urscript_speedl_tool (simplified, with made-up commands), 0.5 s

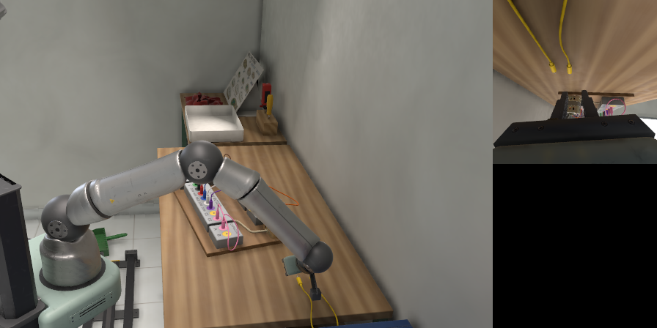R 189 864 1152, -8 68 73, -96 15 -24, 26. Base. Camera 1805, 2 43 90, 100 -5 0

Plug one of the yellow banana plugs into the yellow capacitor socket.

speedl(in_tool([0.055, -0.024, -0.013, -0.09, -0.10, 0.30]), a=5)
rq_move(195)
set_base([0.000, 0.000, 0.000])
